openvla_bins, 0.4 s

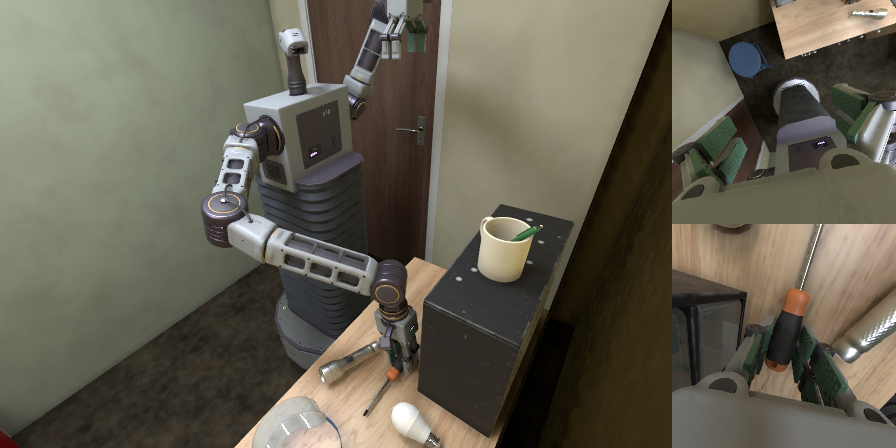R 163 323 783, 21 86 46, -72 -18 67, 33. L 181 -444 842, 10 83 55, -65 47 -59, 112. Camera 1563, -10 -83 -55

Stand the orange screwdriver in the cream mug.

119 71 100 138 136 116 54 128 128 128 128 128 128 255
